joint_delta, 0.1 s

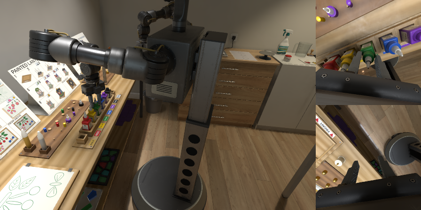R joints 128 63 -132 120 -76 11 -117, 416 -443 174, 0 0 -100, -98 18 0, 50. L joints 101 23 -111 122 -71 0 165, 431 162 100, 0 1 -100, -37 -93 -1, 35. Torso joints 729. Base. Camera -164 882 668, 26 -80 -54, -94 -34 5

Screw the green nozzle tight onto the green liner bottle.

L500500500500500500499483 B500500500
